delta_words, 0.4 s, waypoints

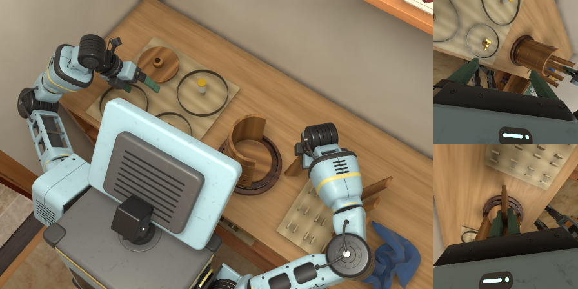R 274 1156 412, 0 100 7, -4 7 -100, 10. L -232 1076 615, 49 87 -3, 84 -48 -27, 110. Base. Camera 2292, 0 93 37, 100 0 0

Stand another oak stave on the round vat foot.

R left 50 down 1 away 72 cw 33 close 10 L right 0 tipaway 0 B500500500
